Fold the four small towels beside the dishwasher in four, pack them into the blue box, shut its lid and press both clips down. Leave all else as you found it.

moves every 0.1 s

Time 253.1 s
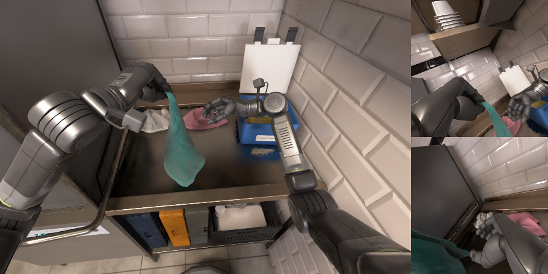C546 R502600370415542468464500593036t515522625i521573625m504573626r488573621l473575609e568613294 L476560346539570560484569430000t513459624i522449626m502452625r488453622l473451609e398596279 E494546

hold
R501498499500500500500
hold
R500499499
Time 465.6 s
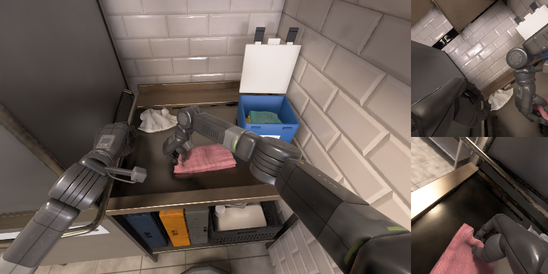C546 R473649360521598503403521487009t514529625i521554626m504553626r487547621l472554609e543586313 L445600342499579561501561421019t515470624i521436625m504436625r487436622l472435609e396616245 E494546

R502501499t502512497i500494498m500497498l500493500
Rt503525492i499486496m501494496
Rt505537484i498480492m501491494
Rt506541481i498479490m501489494
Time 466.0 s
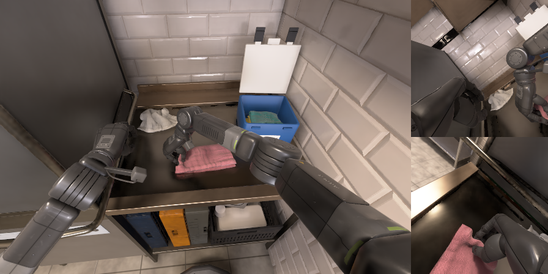C546 R474649360521598503403521487005t514532625i523550626m504553626r487547621l472549609e543586313 L445600342499579561501561421019t515470624i521436625m504436625r487436622l472435609e396616245 E494546

Ri497480490m501488494
hold
Rt506540481i497479490
R501500499
R502496499500500502500m500487494
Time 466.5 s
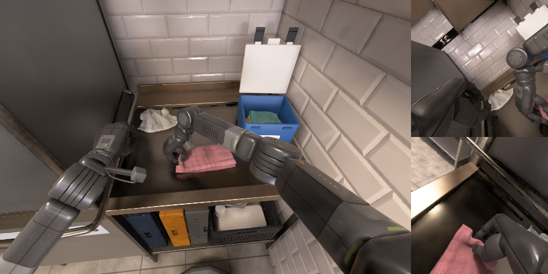C546 R474649360521598503403521487005t514532625i521551626m505553626r487547621l472548609e543586313 L445600342499579561501561421019t515470624i521436625m504436625r487436622l472435609e395615245 E494546

R504490499499500504500t506540481
R506485500499500506500i498478489m501486493
R507482501499500507500t506541480
R511482501499500508500
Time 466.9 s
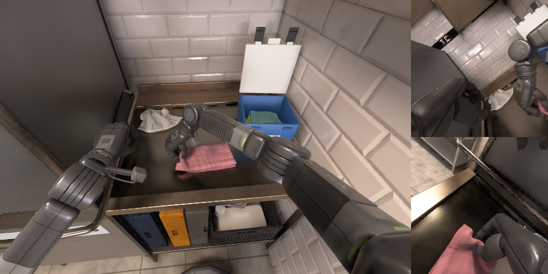C546 R475644360513599501402513487004t513533625i521551626m501552626r487547621l472548609e549586313 L445600341499579561501561421019t515470624i521436625m504436625r487436622l472435609e396615245 E494546

R513482501499500509500i498477489
R515484502499500510500
R515485502499500509500
R513488501499500507500m504486493
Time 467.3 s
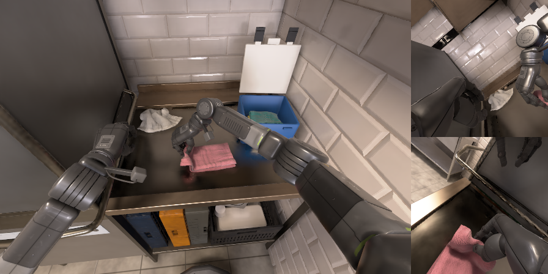C546 R480637361500600500401500487004t513534625i521552626m501553627r487547621l472548609e559588313 L445600341499579561501561421019t515470624i521436625m504436625r487436622l472435609e395615245 E494546

R509492500499500505500
hold
hold
hold
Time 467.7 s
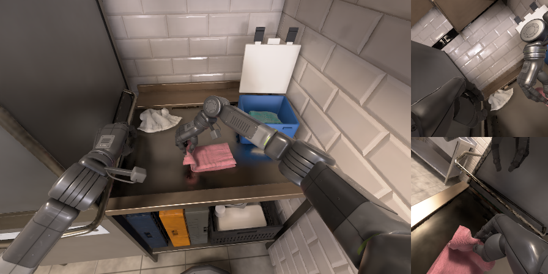C546 R482635361495600499401495487004t513534625i521552626m501553627r487547621l472548609e562589313 L445600341499579561501561421019t515470624i521436625m504436625r487436622l472435609e395615245 E494546

hold
hold
Re495509495
R501498500500500501500e490516492
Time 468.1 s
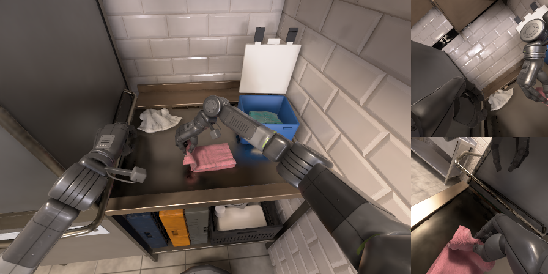C546 R482635361495600499401495487004t513534625i521552626m501553627r487547621l472548609e561590312 L445600341499579561501561421019t515470624i521436625m504436625r487436622l472435609e395615245 E494546

Re487517491
Re486515491
Re485514491
Re485513491
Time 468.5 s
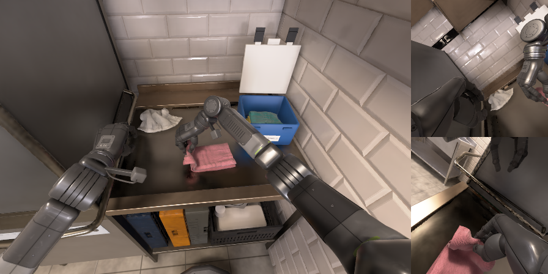C546 R482635361494600499401494487004t513534625i521552626m501553627r487547621l472548609e555598308 L445600341499579561501561421019t515470624i521436625m504436625r487436622l472435609e395615245 E494546

Re484512491
Re486509493
hold
R501499499
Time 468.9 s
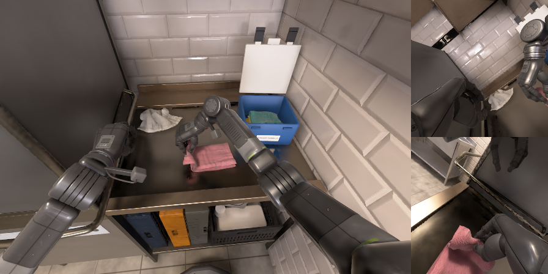C546 R482635361495600499401495487004t513534625i521552626m501553627r487547621l472548609e550601305 L445600341499579561501561421019t515470624i521436625m504436625r487436622l472435609e395615245 E494546

hold
hold
R507498500501500502500
R513497501501500504500
R518497503501500505500
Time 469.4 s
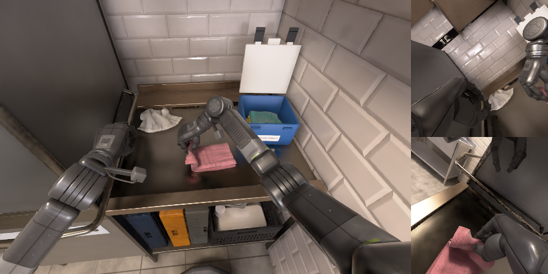C546 R485635362492600500401492487004t513534625i521552626m501553627r487547621l472548609e552602304 L445600341499579561501561421019t515470624i521436625m504436625r487436622l472435609e396615245 E494546

R521497504501500506500
R523497504501500507500
R522499503501500507500
R522502503502500507500
